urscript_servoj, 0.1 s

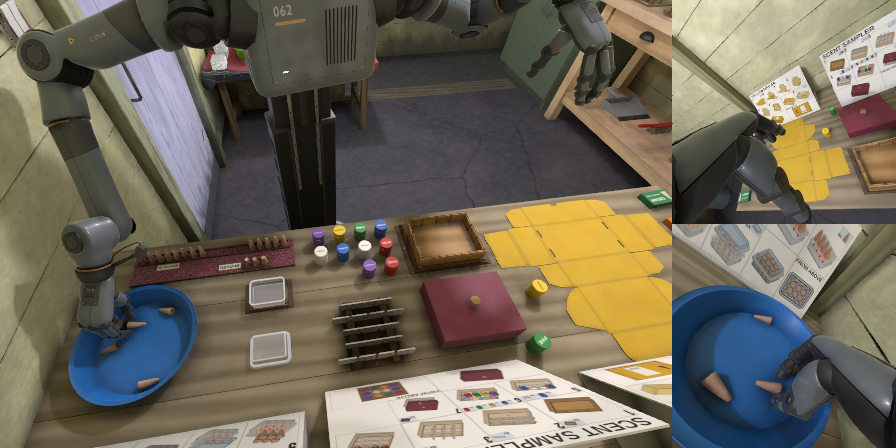R joints -29 77 -22 94 9 -17 82, 373 -566 845, -1 1 -100, 92 -39 -1, 9, tips 16 29 124, 25 64 125, 6 43 75, -13 40 66. L joints -25 60 57 126 -107 92 -167, 371 420 1226, 1 0 -100, -98 -17 -1, 96, tips 17 13 122, 29 -106 123, 6 -107 125, -18 -107 121. Torso joints 788. Base. Camera 796 -207 1551, -59 21 -78, 35 94 -1
servoj([-0.5076, 1.3492, -0.3907, 1.6490, 0.1596, -0.2947, 1.4338]) # right
rq_move(231) # right
set_thumb([0.016, 0.029, 0.124]) # right
set_index([0.025, 0.064, 0.125]) # right
set_middle([0.006, 0.043, 0.075]) # right
set_ring([-0.013, 0.040, 0.066]) # right
servoj([-0.4416, 1.0416, 0.9881, 2.2056, -1.8599, 1.6014, -2.9142]) # left
rq_move(0) # left
set_thumb([0.017, 0.013, 0.122]) # left
set_index([0.029, -0.106, 0.123]) # left
set_middle([0.006, -0.107, 0.125]) # left
set_ring([-0.018, -0.107, 0.121]) # left
set_torso([0.788])
set_base([0.000, 0.000, 0.0000])

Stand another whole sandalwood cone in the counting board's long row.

servoj([-0.4964, 1.3462, -0.4040, 1.6386, 0.1741, -0.2982, 1.4345]) # right
set_index([0.025, 0.065, 0.125]) # right
set_middle([0.006, 0.044, 0.074]) # right
